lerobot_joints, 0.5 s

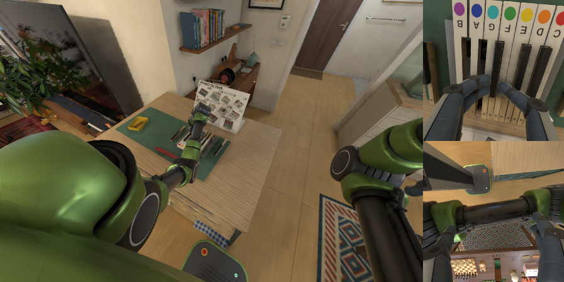R joints -3 76 130 -2 114 1, 270 -206 1447, 0 0 -100, 100 0 0, 126, tips 0 -75 146, 12 74 147, -12 74 147. L joints 18 36 73 -33 -97 -114, 636 455 962, 0 -9 -100, -4 100 -9, 13, tips 0 16 145, 12 -13 147, -12 -14 146. Torso joints 659. Base. Head 30 48. Camera 104 40 1663, 58 33 -75, 50 -87 0
{"right_j1.pos": -3.1, "right_j2.pos": 76.0, "right_j3.pos": 130.2, "right_j4.pos": -2.1, "right_j5.pos": 114.0, "right_j6.pos": 1.5, "right_grip.pos": 100, "right_thumb_x.pos": 0.0, "right_thumb_y.pos": -74.8, "right_thumb_z.pos": 145.6, "right_index_x.pos": 11.5, "right_index_y.pos": 73.6, "right_index_z.pos": 146.7, "right_middle_x.pos": -11.5, "right_middle_y.pos": 73.6, "right_middle_z.pos": 146.7, "left_j1.pos": 18.3, "left_j2.pos": 35.5, "left_j3.pos": 73.4, "left_j4.pos": -33.5, "left_j5.pos": -96.6, "left_j6.pos": -113.7, "left_grip.pos": 10, "left_thumb_x.pos": 0.0, "left_thumb_y.pos": 16.1, "left_thumb_z.pos": 145.2, "left_index_x.pos": 11.5, "left_index_y.pos": -13.2, "left_index_z.pos": 146.9, "left_middle_x.pos": -11.5, "left_middle_y.pos": -13.8, "left_middle_z.pos": 146.4, "t1.pos": 659.0, "forward.pos": 0.0, "left.pos": 0.0, "turn_left.pos": 0.0, "pan.pos": 29.9, "tilt.pos": 48.0}

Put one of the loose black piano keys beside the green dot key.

{"right_j1.pos": -3.1, "right_j2.pos": 76.0, "right_j3.pos": 130.2, "right_j4.pos": -2.1, "right_j5.pos": 113.9, "right_j6.pos": 1.5, "right_grip.pos": 100, "right_thumb_x.pos": 0.0, "right_thumb_y.pos": -74.8, "right_thumb_z.pos": 145.6, "right_index_x.pos": 11.5, "right_index_y.pos": 73.6, "right_index_z.pos": 146.8, "right_middle_x.pos": -11.5, "right_middle_y.pos": 73.6, "right_middle_z.pos": 146.8, "left_j1.pos": 18.3, "left_j2.pos": 35.5, "left_j3.pos": 74.0, "left_j4.pos": -33.5, "left_j5.pos": -97.1, "left_j6.pos": -114.0, "left_grip.pos": 14, "left_thumb_x.pos": 0.0, "left_thumb_y.pos": 18.0, "left_thumb_z.pos": 145.3, "left_index_x.pos": 11.5, "left_index_y.pos": -17.0, "left_index_z.pos": 147.0, "left_middle_x.pos": -11.5, "left_middle_y.pos": -15.8, "left_middle_z.pos": 146.5, "t1.pos": 659.0, "forward.pos": 0.0, "left.pos": 0.1, "turn_left.pos": 0.0, "pan.pos": 29.9, "tilt.pos": 48.0}
